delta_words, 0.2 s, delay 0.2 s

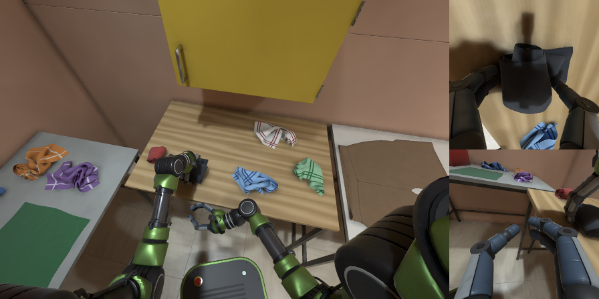R -129 795 246, -92 21 34, 29 -26 92, 14, tips 0 -16 145, 12 15 147, -12 15 147. L -145 789 435, 7 99 15, 43 -16 89, 86, tips 0 52 145, 12 -52 147, -12 -52 147. Base. Head -9 54. Camera 1595, 0 81 58, 100 0 0

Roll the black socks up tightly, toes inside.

R right 0t500499501i500500500m500499500 L left 1 up 1 near 1 tipaway 2 tipright 1 close 15t500492500i500508500m500508500 B500500500 E500500
